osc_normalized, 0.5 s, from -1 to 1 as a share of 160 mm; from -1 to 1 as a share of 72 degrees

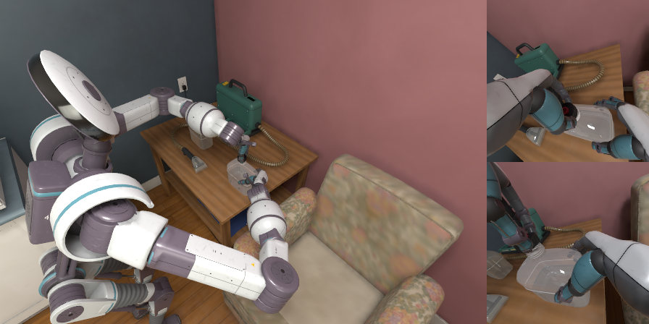R 722 -9 811, -5 79 -61, 100 6 0, 91, tips 22 4 156, 30 116 156, 6 114 155. L 719 42 928, 0 0 -100, -79 -62 0, 33, tips 23 -31 153, 30 -84 154, 6 -85 154. Base. Camera 119 -726 1797, 45 57 -68, 79 -62 0

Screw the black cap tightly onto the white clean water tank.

[0.000, 0.000, 0.000, 0.000, 0.000, 0.000, -0.28, 0.000, 0.000, 0.000, 0.000, 0.000, 0.000, 0.000, 0.000, 0.000, 0.007, -0.005, -0.084, 0.000, 0.000, 0.000, 0.69, 0.000, 0.000, 0.000, 0.000, 0.000, 0.000, 0.000, 0.000, 0.000, 0.000, 0.000, 0.000]
